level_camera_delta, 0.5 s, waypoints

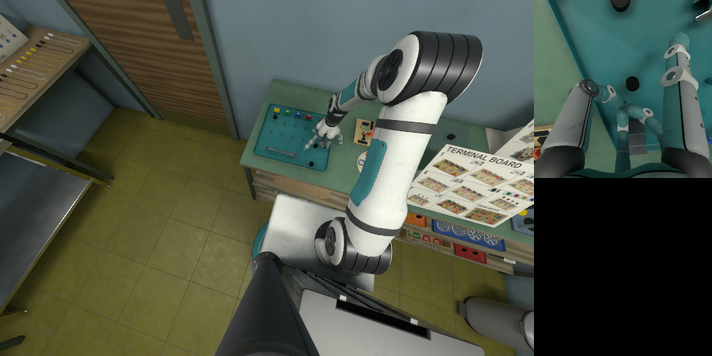R 278 777 501, 0 100 0, -16 0 99, 9, tips 0 -12 132, 95 -31 143, 7 10 132, -8 10 132, -89 -29 145. Base. Camera 818, 0 93 36, 100 0 0

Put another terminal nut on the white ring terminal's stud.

R651461507500502501491t500504497i505498497m498497497r502497497l500500500 B500500500
